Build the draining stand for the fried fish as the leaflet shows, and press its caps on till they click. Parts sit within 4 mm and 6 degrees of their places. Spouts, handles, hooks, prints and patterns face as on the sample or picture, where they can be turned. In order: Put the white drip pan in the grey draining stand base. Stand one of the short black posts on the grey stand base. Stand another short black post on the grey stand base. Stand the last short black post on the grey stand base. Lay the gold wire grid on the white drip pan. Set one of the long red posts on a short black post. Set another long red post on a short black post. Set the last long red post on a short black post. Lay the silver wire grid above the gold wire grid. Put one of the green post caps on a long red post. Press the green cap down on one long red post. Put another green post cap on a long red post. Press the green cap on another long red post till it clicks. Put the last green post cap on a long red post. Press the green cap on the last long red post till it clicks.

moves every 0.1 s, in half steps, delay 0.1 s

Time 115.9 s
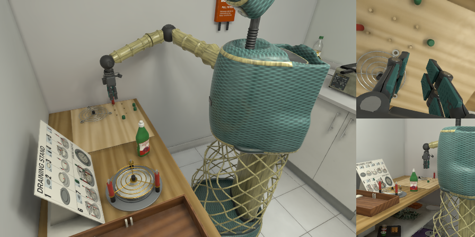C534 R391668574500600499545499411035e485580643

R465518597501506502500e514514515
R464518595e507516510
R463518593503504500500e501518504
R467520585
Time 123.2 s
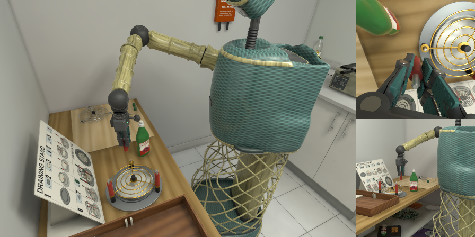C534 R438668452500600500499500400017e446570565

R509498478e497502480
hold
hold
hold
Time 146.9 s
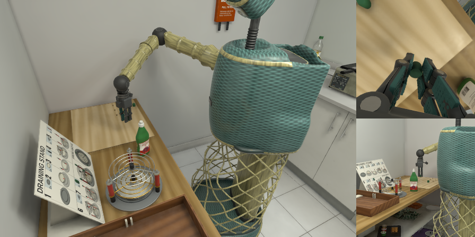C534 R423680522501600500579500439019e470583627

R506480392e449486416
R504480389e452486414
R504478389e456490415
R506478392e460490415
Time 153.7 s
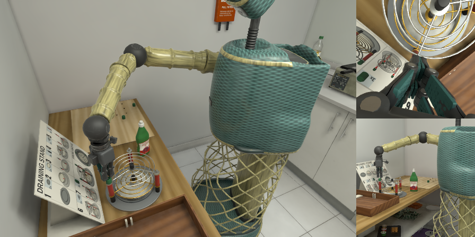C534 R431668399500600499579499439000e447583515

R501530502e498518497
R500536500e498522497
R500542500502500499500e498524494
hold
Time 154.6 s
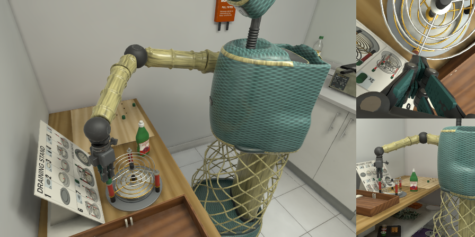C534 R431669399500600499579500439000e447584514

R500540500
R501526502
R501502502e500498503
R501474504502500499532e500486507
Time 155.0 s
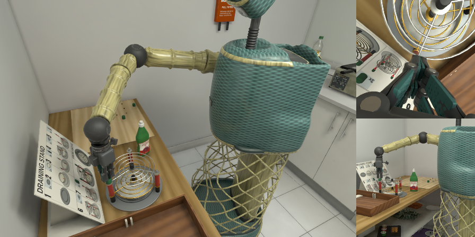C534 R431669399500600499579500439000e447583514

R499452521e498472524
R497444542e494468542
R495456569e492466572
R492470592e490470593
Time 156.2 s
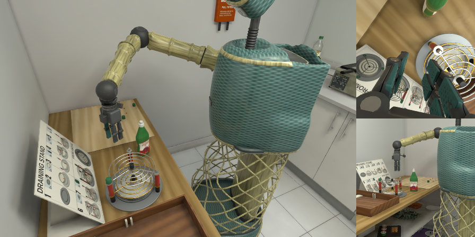C534 R427657453500600499579500439038e446571565

R492516609e522506599
R492518609e526508593
R492522609e530510595
R494522608e533512593
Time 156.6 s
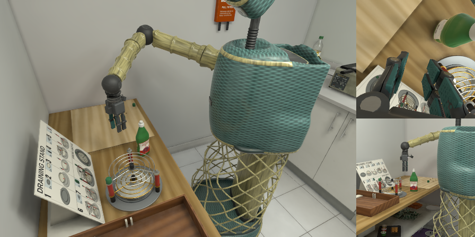C534 R426661477500600499579500439038e451573587

R494524608e536514591
R494526605e537516582
R493526606e543518586
R493526606e546518583
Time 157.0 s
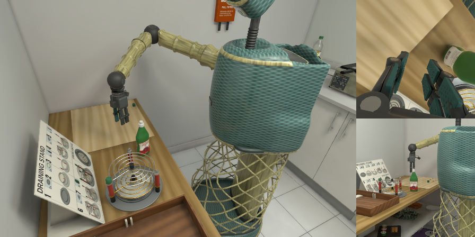C534 R424666501500600499579499439038e459576608

R494528605e548520579
R494528605e551520577
R496528606e554520574
R494528605e556520570
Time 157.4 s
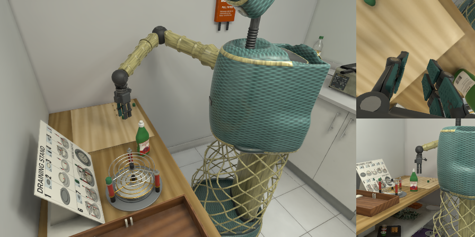C534 R423672524500600499579499439038e470580626

R496528606e558520566
R494526608e559516561
R493524606e559518558
R494524608e558522554
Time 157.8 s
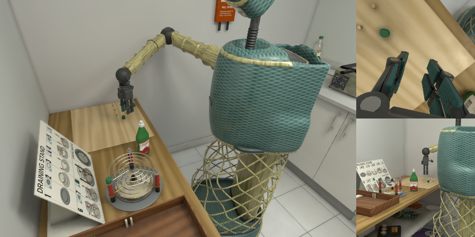C534 R421678548500600499579499439038e483585642

R493522606e558520549
R494520605e561516547
R494518608e561514544
R493516606e557514539
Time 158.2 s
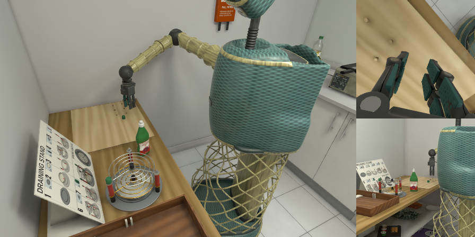C534 R420683571500600499579499439038e497589653

R491516607503500500500e555514536
R493516606e551516531
R493514600e544512525
R495512586e539512521
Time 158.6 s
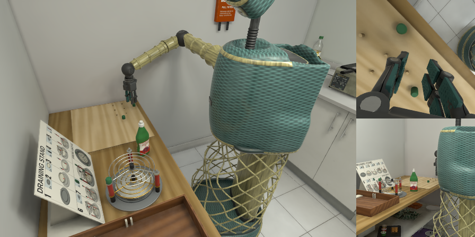C534 R418687595500600500579499439038e509592661

R495510569e529510515
R496510554e520508510
R498508537
R499504521
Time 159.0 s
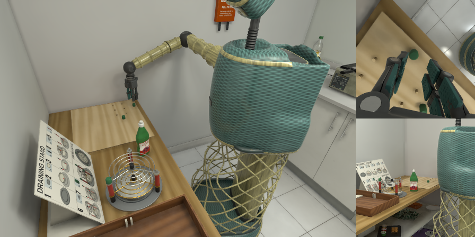C534 R417690610500600500579500439038e516595665

R499500508
hold
hold
hold
hold
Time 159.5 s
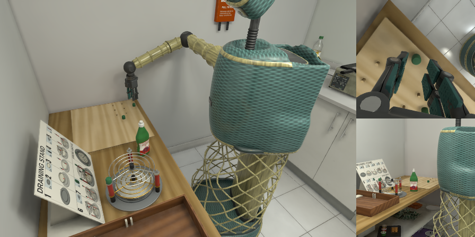C534 R416690612500600500579500439038e517595666

hold
R500498497
hold
R500498497
hold
R502498499
R502500499
R502508499
R500518497
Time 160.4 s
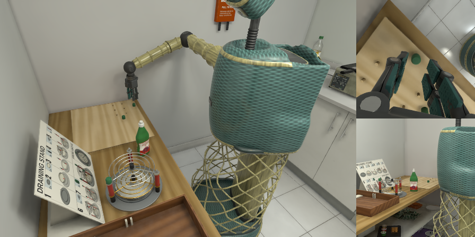C534 R417690612500600500579500439038e517595666

R502536496
R503550498
R503550498
R502540499
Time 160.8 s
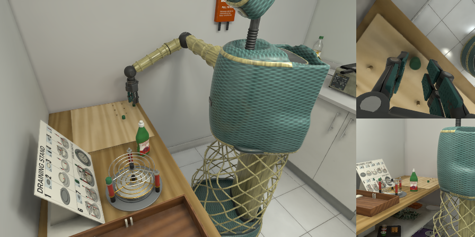C534 R417699611500600500579500439038e515596665

R502528499
R500518497
hold
R500500500
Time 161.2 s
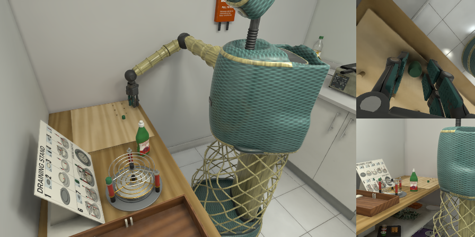C534 R417705611500600500579500439038e512597664

R500498500500500500462
hold
hold
hold
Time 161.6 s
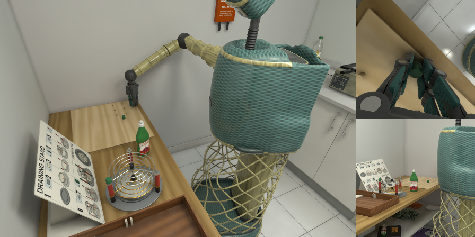C534 R417705611500600500579500439020e512597664

hold
hold
R500490497e505506504
R501480494
R502476483
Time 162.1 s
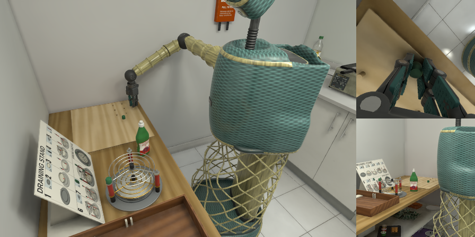C534 R417704611500600500579500439019e513598664

R500472467
R499466443
R501462422
R501460406
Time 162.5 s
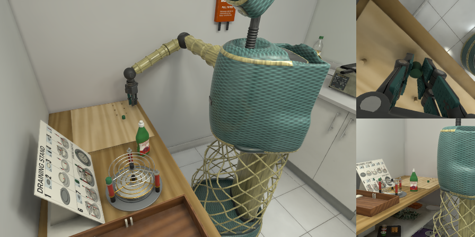C534 R417698604500600500579500439019e511596663

R501458402e458484474
R501460399e457484473
R500460397e450484468
R500460397e447480463
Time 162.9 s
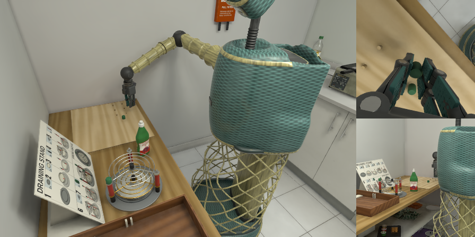C534 R417689583500600500579500439019e502592657

R501464396e447478460
R501464396e446478456
R503464395e446476453
R503466395e443480448
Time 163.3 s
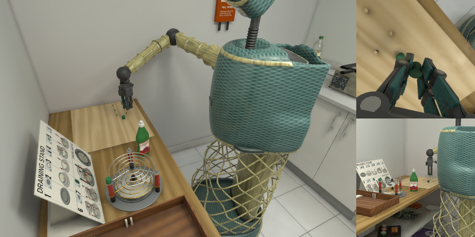C534 R417681561500600500579500439019e490587648

R503468395e444482447
R501470396e443476438
R503472395e446482438
R504472394
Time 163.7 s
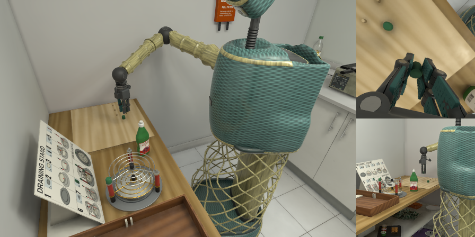C534 R418674538500600501579500439019e477582635

R507474394
R509476393e450482428
R512476393498500501500e453486425
R514478394e457488427
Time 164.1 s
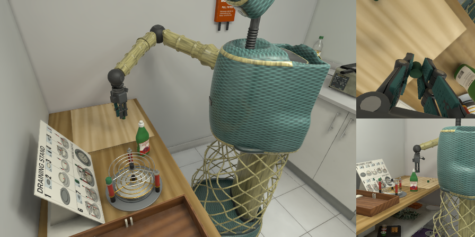C534 R419668515501600501579500439019e465578619

R516478395e459488423
R520480394e461486419
R524482396e465486418
R530484397e468490419
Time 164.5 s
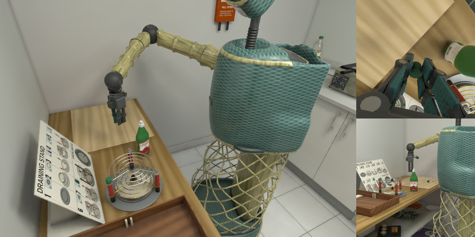C534 R423664491500600500579500439019e456574602

R535484398e471490416
R541488401e475488418
R546488402e479488416
R551488406e483490418
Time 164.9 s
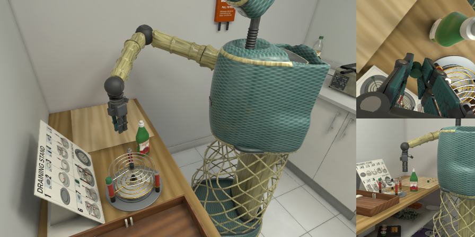C534 R431661469500600500579500439019e449572583

R559490410e485492418
R566492412e489488420
R570492414e492490420
R574494419e494496419
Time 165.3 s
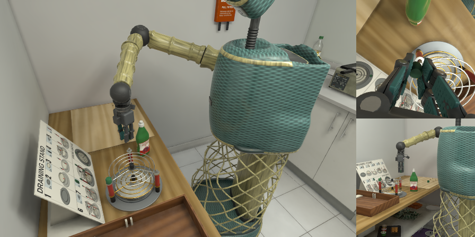C534 R443658449500600500579500439019e446569564

R575496423e497494420
R577496423e500494417
R579496425e503496418
R572500430e505498421
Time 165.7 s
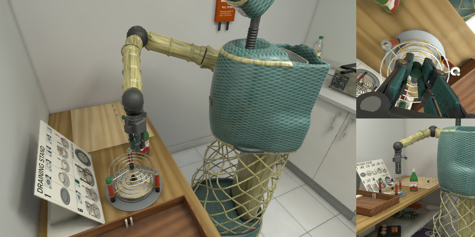C534 R460657431500600500579500439019e446567545

R560502437e507498430
R546502448e507502440
R535500456
R521502469
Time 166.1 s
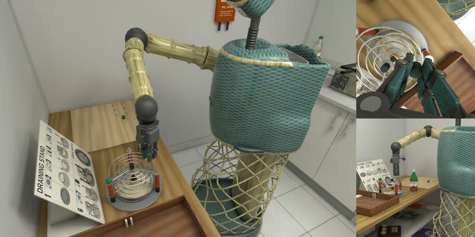C534 R473658418500600501579501439019e447567529

R510502480
R503500490
hold
hold
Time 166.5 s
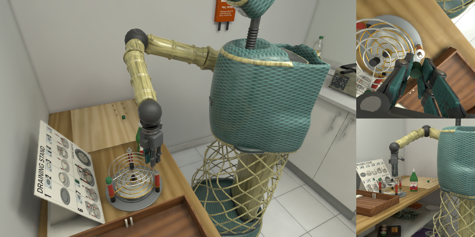C534 R476658412500600500579500439019e448567524

hold
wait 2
R500500503
hold
hold
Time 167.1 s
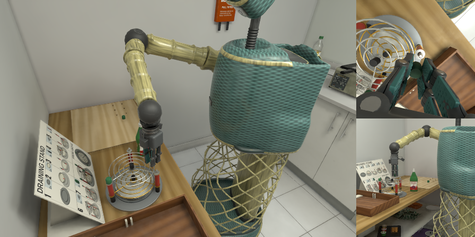C534 R476658413500600500579500439019e448567524

hold
R506508501
R511518502
R517532502e495520496
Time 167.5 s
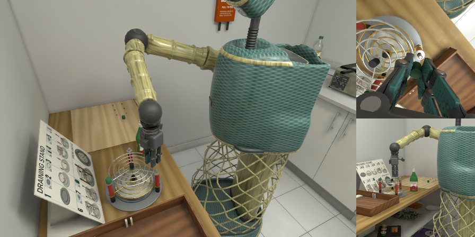C534 R477659413500600500579500439019e448567524

R518540504e494528495
R512542503
R506536501
R502532499
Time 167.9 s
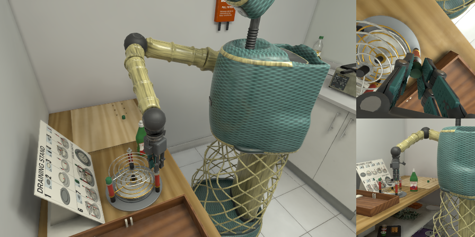C534 R480668414500600500579500439019e447571522

R500530500
R500524500e496518498
R502516499
R500508500
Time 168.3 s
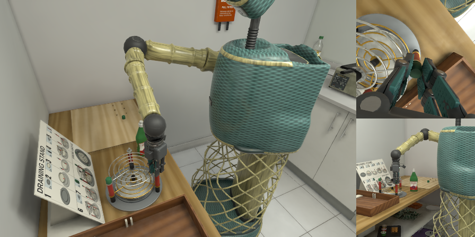C534 R480673413500600500579500439019e447575521

hold
R501508502500500500500
hold
R500508500500500500513
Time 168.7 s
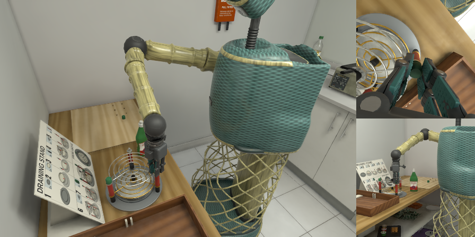C534 R480673413500600500579500439019e447575521

hold
hold
hold
R501498502
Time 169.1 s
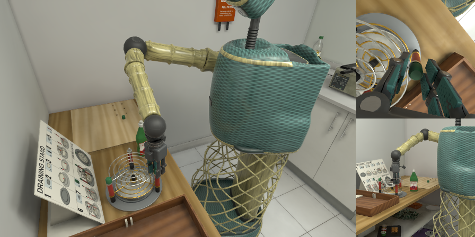C534 R480675413500600500579500439032e446575521

R500490500
R500480500
R500470500
R500464500e502486509
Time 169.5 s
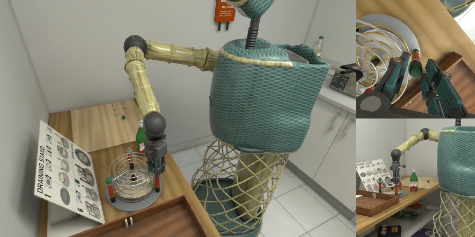C534 R480672414500600500579500439032e447574521

R500470500
R500482500
hold
R502498499
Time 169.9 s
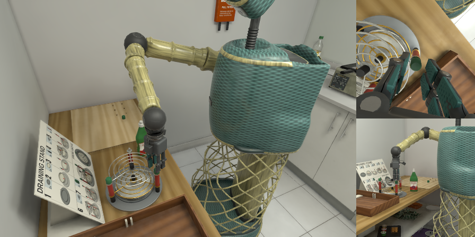C534 R480666414500600500579500439032e447571522

R500500500500500500468
hold
hold
hold
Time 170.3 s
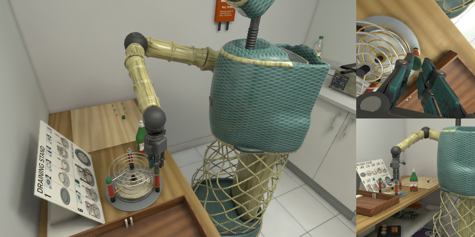C534 R480666414500600500579500439006e447571522

hold
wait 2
R502506499
R502516499
R500524500
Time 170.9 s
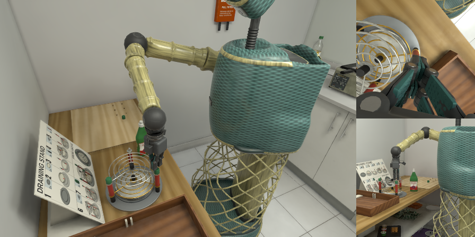C534 R480667413500600500579500439000e447571522

R500526500
R500524500e496518495
R500530500
hold
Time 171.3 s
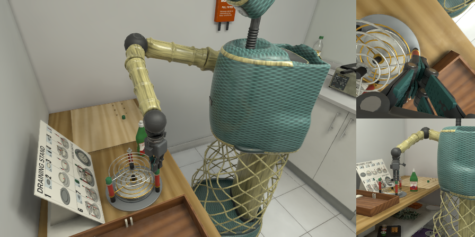C534 R480669413500600499579500439000e447572521

hold
R500534500
R500536500
R501538502
R500540500
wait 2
R500542500
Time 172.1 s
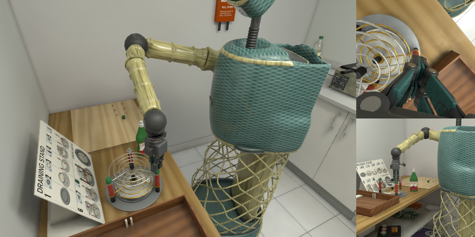C534 R480669413499600499579500439000e447572521

R501544502
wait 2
R500534500
R498522501
R500502500e498506504
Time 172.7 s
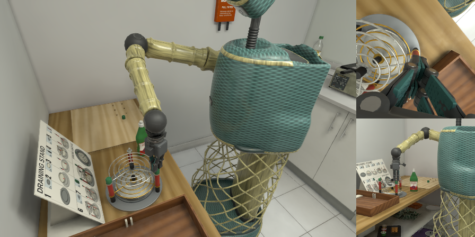C534 R480669413499600499579500439000e447572521

R498482504e500494507
R488466514e500482523
R477458525500500500538e498478537
R460462543e495482556
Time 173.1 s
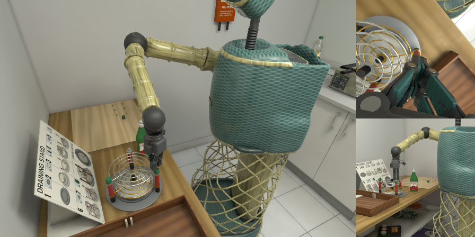C534 R479665415500600500579500439000e447570524

R444464558e496480574
R435466570e495488586
R433470574e498490590
R431476575e501492587
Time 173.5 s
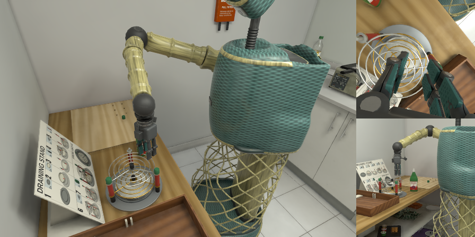C534 R467657426500600500579500439038e446566540

R430480576e504494588
R431488578e506500584
R431492580e507502582
R433498581e509506581
